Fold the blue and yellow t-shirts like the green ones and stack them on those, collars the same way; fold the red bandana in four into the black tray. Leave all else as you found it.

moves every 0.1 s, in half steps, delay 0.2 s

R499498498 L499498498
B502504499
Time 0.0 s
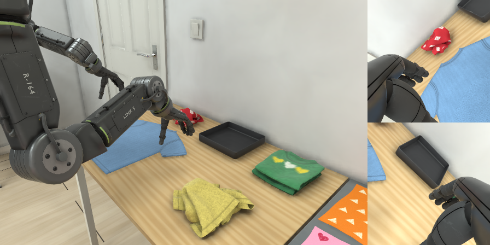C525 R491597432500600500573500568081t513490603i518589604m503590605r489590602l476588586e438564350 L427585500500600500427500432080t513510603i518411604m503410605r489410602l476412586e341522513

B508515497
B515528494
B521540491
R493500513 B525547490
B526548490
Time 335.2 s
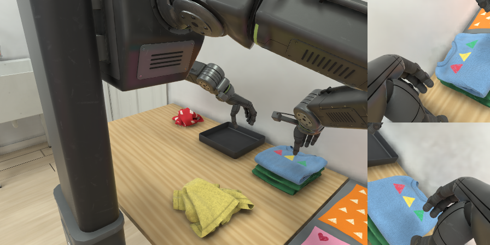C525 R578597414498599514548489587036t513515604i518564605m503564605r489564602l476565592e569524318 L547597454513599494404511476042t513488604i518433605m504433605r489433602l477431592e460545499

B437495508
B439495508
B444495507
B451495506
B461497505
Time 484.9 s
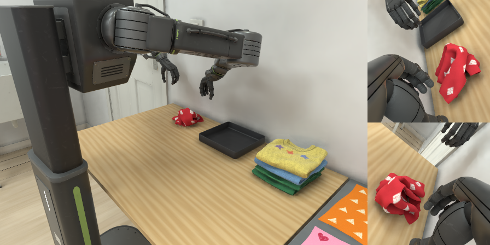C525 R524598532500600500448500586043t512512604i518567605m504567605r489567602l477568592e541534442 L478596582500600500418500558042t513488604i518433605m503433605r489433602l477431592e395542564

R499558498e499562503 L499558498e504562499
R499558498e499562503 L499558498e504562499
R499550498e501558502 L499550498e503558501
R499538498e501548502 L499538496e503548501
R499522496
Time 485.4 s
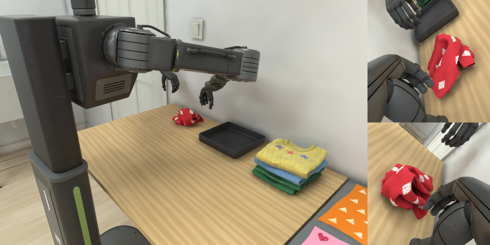C525 R524611532500600500449500586043t512512604i518567605m504567605r489567602l477568592e541546442 L478608582500600500418500558042t513488604i518433605m503433605r489433602l477431592e395553565

hold
hold
hold
hold
L499500498
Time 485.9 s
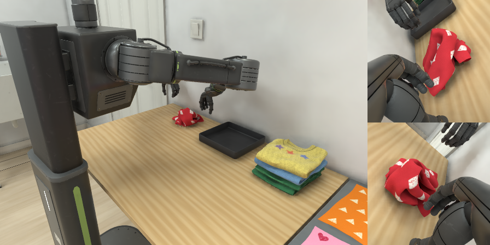C525 R524616532500600500448500586043t512512604i518567605m504567605r489567602l477568592e541552442 L478613582500600500418500558042t513488604i518433605m503433605r489433602l477431592e395559565

hold
R498500501t500502500i500498500m500498500r500498500l500498500
R495506512504496499500t500506500i500497500m500499500
R493512525505492496500t500502500i500499500
R493518538509488495500t500502500i500499500r500497500l500498500
R490522543508486493500t501510499i500494500m500497500r500495500l500496500
R491522545510484493500t500503500i500496500m500496500r500496500
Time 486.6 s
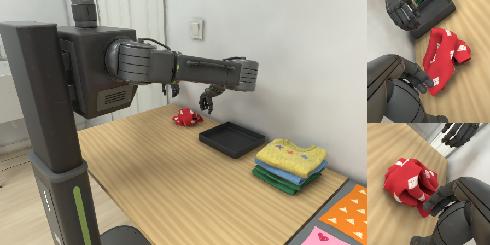C525 R524617534501600501447499585037t513515604i518565605m504566605r489566602l477567592e540553443 L478613581500600500418500558042t513488604i518433605m503433605r489433602l477431592e395559565

R489522545510484493500t500504500i500496500m500496500r500496500l500496500
R489524545510484493500i500498500m500496500r500497500
R488526543510484493500i500499500m499500500
R490528541t501510498i500495499m500498500
R489532539t500499500i500501500m500500501
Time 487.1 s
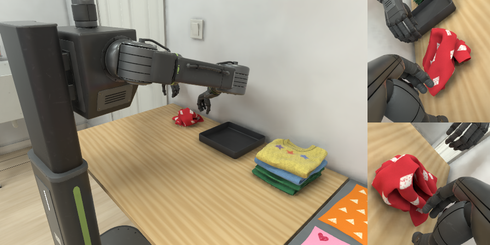C525 R523621543504600507438497579028t513520604i518560605m504562605r489560602l476562592e535558452 L478613582500600500418500558042t513488604i518433605m503433605r489433602l477431592e395559565

R489536539t501509498i500495499m500497499
R490538535t499495501i500501501m500499500
R491528526t500503500i500499500
Rt499494502i500502501m500499501
Rt500496501
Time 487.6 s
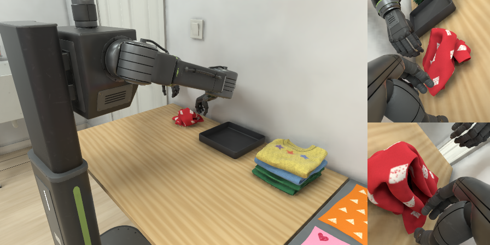C525 R521628552506599510435496576019t513526603i518556604m503559605r489559602l476561592e528563461 L478613582500600500418500558042t513488604i518433605m503433605r489433602l477431592e395559565

hold
hold
hold
R503504495
R506510494
R510516491
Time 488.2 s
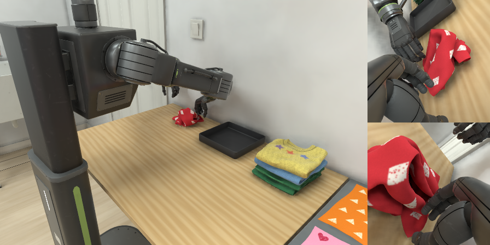C525 R520630554506599511435496576026t513520605i518558605m503558605r489559602l476561592e525565463 L478613582500600500418500558042t513488604i518433605m503433605r489433602l477431592e395559565

R510518491
R505524494
R498526501
R494522502
R492516502
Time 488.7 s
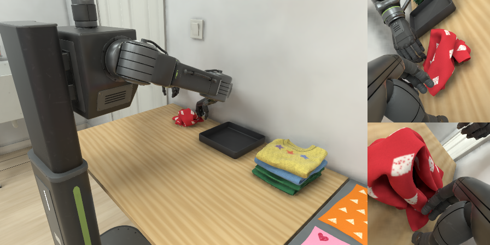C525 R522633553506599511435496576026t513520605i518558605m503558605r489559602l476561592e524567463 L478613582500600500418500558042t513488604i518433605m503433605r489433602l477431592e395559565

R496510501
R496506501t500502500i500499500m500499500r500498500l500497500
R496504501r500499500l500498500
Rt500504500i500497500m500497500r500498500l500497500
R496504499t500507498i500497499m500498499r500494500l501494500
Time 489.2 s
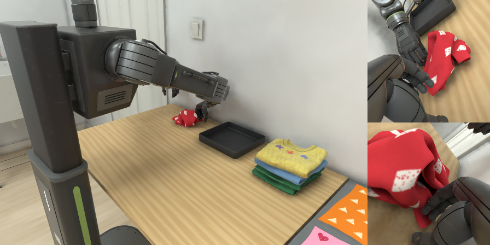C525 R521637554506599510435496576026t513519605i518558605m503558605r489559602l476561592e521569465 L478613582500600500418500558042t513488604i518433605m503433605r489433602l477431592e395559565

R496504499t501515497i500494499m500497499
R496504501t502522494i500491497m500495498r500495500l500495500
R496502501m500496499
R496500499t502514495i499492498m500495499r500498500l500498500
Rt501509496i499494498m500496499r500497500l500497500
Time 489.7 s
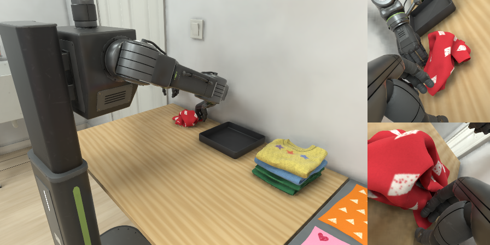C525 R520637554507599510435496576010t513530603i518552604m503554604r489552602l477554592e521569466 L478613582500600500418500558042t513488604i518433605m503433605r489433602l477431592e395559565

R497498499
R497498499i500494498m500497499r500497500l500497500
Rt501506498
R496498499t501506498i500493498m500498500r500498500l500498500
Rt501507497r500498500
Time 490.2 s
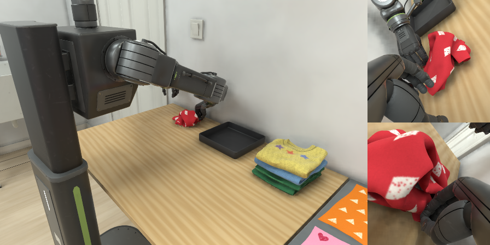C525 R520637555506599510435496576000t514541599i517548603m503548603r489549602l477550592e520569466 L478613582500600500418500558042t513488604i518433605m503433605r489433602l477431592e395559565

R496500499t501508497i500492498m500498500r500498500l500498500
Rr500498500
R496500499m500498500
Rt502509496i499492497m500498500r500498500l500498500
Ri499492497
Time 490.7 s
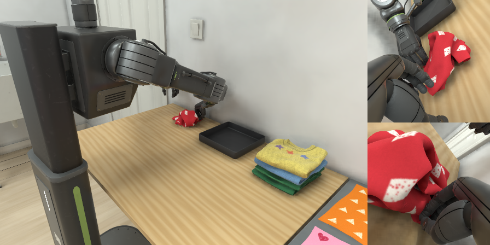C525 R520637556506599511435496576000t513541600i518546604m503546603r489546602l477547592e520569467 L478613582500600500418500558042t513488604i518433605m503433605r489433602l477431592e395559565

Rm500498500
Rt502510496i499491497r500499500
Rm500498499
Rm500498499r500499500l500499500
Rt503511495i500490497m500497499r500499500
Ri500490496
Rr500499500l501499500
R500494494t502511495m501497499r500499500l500498500
R501488491
R501480489l500499500e517486493
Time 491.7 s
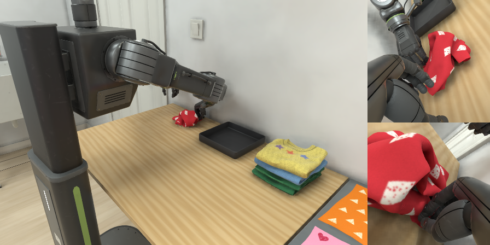C525 R519637556506599511435496576000t512541601i518545604m503544604r489543602l477544592e519569467 L478613582500600500418500558042t513488604i518433605m503433605r489433602l477431592e395559565

R501474489t502511495i498490496r500499500e520482490
R503464482e530476482
R505454475t500493504i499500501m500500502r500498500l500498500
R506446471t500496503i500496500m500497501r500497500l500497500
R505448469t500497503i500495500
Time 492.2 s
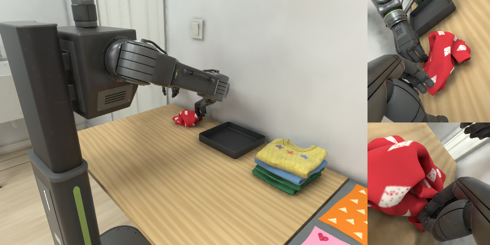C525 R519634555507599511435496576000t513542601i518546605m504544604r489541602l477543592e523567465 L478613582500600500418500558042t513488604i518433605m503433605r489433602l477431592e395559565

R503460476t500501501m500499499r500502500l500501500
Rt500503499i500495498m500498499l500503500
Rt500502499i500495498
Rt500503499
R499498496
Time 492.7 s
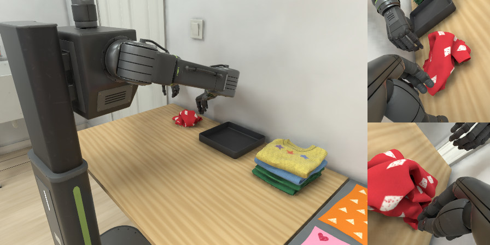C525 R520625550507599511435496576000t513537605i518545606m504543605r489541602l477542592e530561458 L478613582500600500418500558042t513488604i518433605m503433605r489433602l477431592e395559565

Rt500504499
Rt500503499
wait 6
Ri499496499
Rt500502499
hold
Ri500496499
hold
Rt500503499
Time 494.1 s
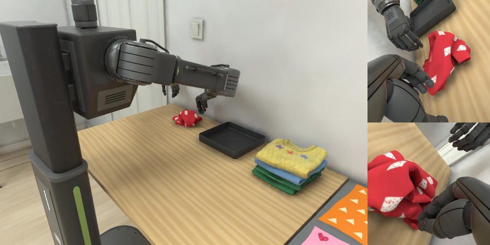C525 R520625550506599511435496576000t513537604i518545606m504542605r489542602l476543592e530561458 L478613582500600500418500558042t513488604i518433605m503433605r489433602l477431592e395559565

Rt500502499
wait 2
Rt500503499
hold
R499498498m500499500r500501500l500501500
R498498501t500496500i500504500m499505500r500506501l499506501
R497500503t500485501i501513501m500511501r500512501l499513501
R497502505t500479500i501518500m500518500r500520500l500519500
R496502508t500481500i500518499m500514499r500517500l501514500
R496502508t500489500i499509498m500512500r500511499l501508499
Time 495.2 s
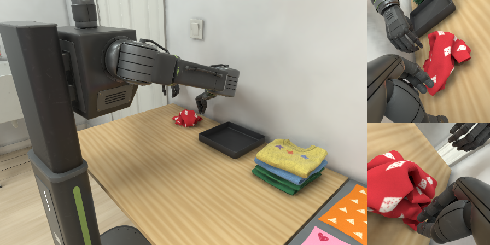C525 R520625551506599510435496576006t513530605i518548607m503548606r489550603l475552593e530561459 L478613582500600500418500558042t513488604i518433605m503433605r489433602l477431592e395559565

R496502508i499506498m500507500l501505499
R498502507t500499500
R496502508
R496502508
R495502506
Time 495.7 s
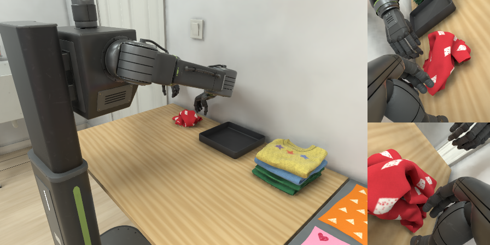C525 R520626553506599510435496576036t513515605i518563605m503564605r489564602l477565592e528562461 L478613582500600500418500558042t513488604i518433605m503433605r489433602l477431592e395559565

R497500503
hold
hold
hold
R497510503i500499500m500499500
R495520510499500503500t500501500i499500500r500499500l500499500
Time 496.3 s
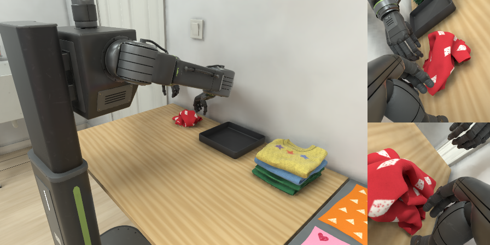C525 R519627554506599510435496576036t513515604i518564605m503564605r489564602l477566592e527563462 L478613582500600500418500558042t513488604i518433605m503433605r489433602l477431592e395559565

R492530515497498503500i500499500
R492534515497500503500
R493530511497500503500
R494524506
R494520502
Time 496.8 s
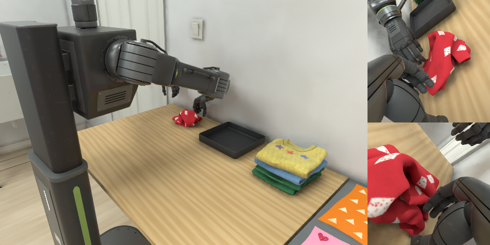C525 R519631556505599509434496575034t513516604i518563605m503563605r489563602l477565592e522565466 L478613582500600500418500558042t513488604i518433605m503433605r489433602l477431592e395559565

R496518499
R496518499
R497516499
R497512499
hold
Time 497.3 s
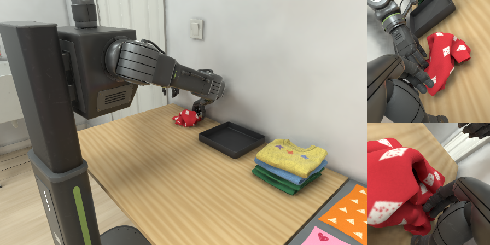C525 R518635558504600508435496576034t513516604i518563605m503563605r489563602l477565592e517568470 L478613582500600500418500558042t513488604i518433605m503433605r489433602l477431592e395559565

hold
Rt500502500i500498500m500498500r500498500l500498500
Rt500505499r500495500l500494500
Rt501513497i500494499m500496499r500495500
Rt502521494i499490498m500494498r500495500
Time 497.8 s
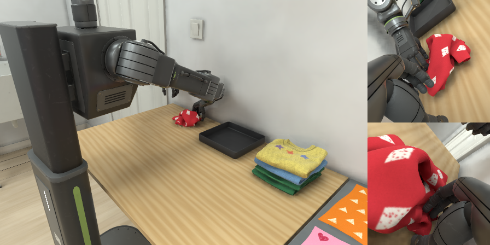C525 R517637558504600508435496576034t513516604i518562605m503563605r489563602l477564592e515569471 L478613582500600500418500558042t513488604i518433605m503433605r489433602l477431592e395559565

Rt502520494i499489497m500494498l500498500
Ri500491498m500495499r500497500l500497500
Rt500507498i500494499m500496500r500496500l500496500
Ri500495500m500496500l500496500
Rt500505499i500495499m500496499r500496500l500496500
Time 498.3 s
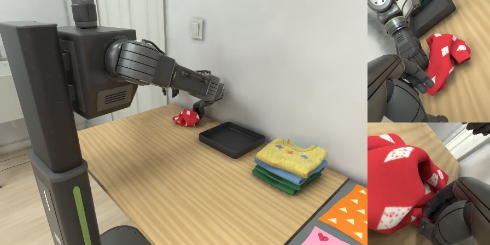C525 R517637558504600508435496576003t515538599i517552603m503555604r489556602l477558592e515569471 L478613582500600500418500558042t513488604i518433605m503433605r489433602l477431592e395559565

R500500494t500506498i500494499m500495499r500497500l500496500
Rt500507498i500494498m500495499r500496500
Rt501507498i500493499l500497500
Rt501508497i500493498m500497499
Ri499492498m500496499r500498500l500498500
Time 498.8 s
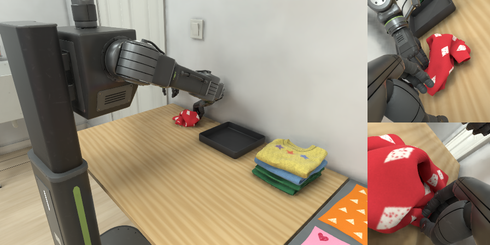C525 R517637558504600508435496576000t514539600i518550604m503551604r489550602l476552592e516569471 L478613582500600500418500558042t513488604i518433605m503433605r489433602l477431592e395559565

Rt501509496i499491497r500498500l500498500
hold
R501500496t501510496m501495499r500498500
Ri500491497l501499500
Ri500490497
Rt501511495m500495498r500499500l500498500
hold
Ri499489496m500494498r500499500
hold
Rt501512495
Rr500499500
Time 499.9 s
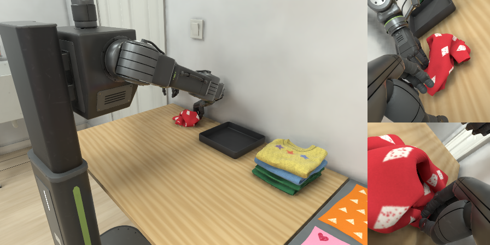C525 R518637558504600508435496576000t514538601i517549605m503549605r489545602l476547592e516569471 L478613582500600500418500558042t513488604i518433605m503433605r489433602l477431592e395559565

Rl500499500
hold
Rt501513494i500488496m500494497
Rr500499500
R500496494
R500490494
R501484491m501493498l501499500
R501478491
R500468487
R501460483t501514494m500493497r500499500
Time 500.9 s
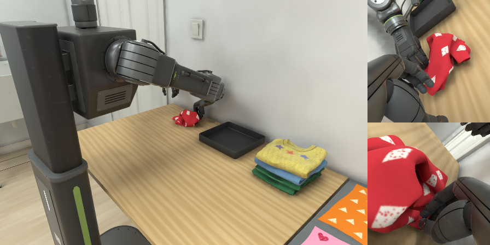C525 R518636558504600508435496576000t514538602i517549605m503549605r489544602l477546592e517568470 L478613582500600500418500558042t513488604i518433605m503433605r489433602l477431592e395559565

R502452479i500488496e542472472
R503448476i500488495
R502448474i499487495l500499500
R501450477t501515493m501493497r500499500
R500462481i499487495
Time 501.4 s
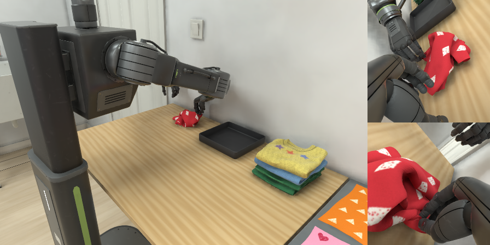C525 R518629555504600509435496576000t514538602i518549606m503549606r489543602l477545592e524564465 L478613582500600500418500558042t513488604i518433605m503433605r489433602l477431592e395559565

hold
hold
hold
hold
hold
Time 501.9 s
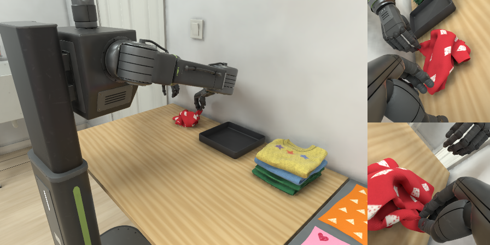C525 R518622552504600508435496576000t514538602i518549606m504549606r489542602l477544592e529560461 L478613582500600500418500558042t513488604i518433605m503433605r489433602l477431592e395559565

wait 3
R501498497
hold
hold
R499498496
hold
hold
R496486493498502501500
R495472491497506503500
R492462488497508505500
